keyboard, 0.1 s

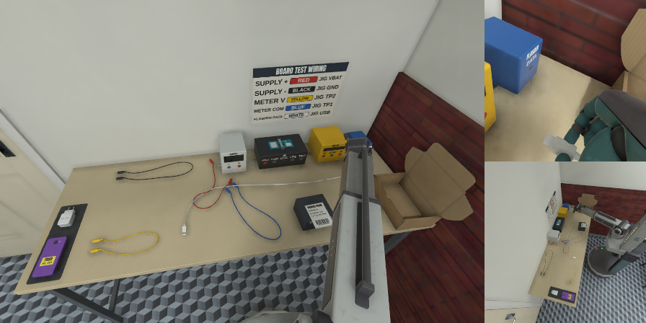R 510 781 719, -17 95 27, 98 14 13, 0, tips 18 35 104, 19 59 104, 7 33 70, -8 29 64, -17 31 57. Base. Head 0 46. Camera 849, 0 72 69, 100 0 0

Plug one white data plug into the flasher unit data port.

B 4 -26 0.0
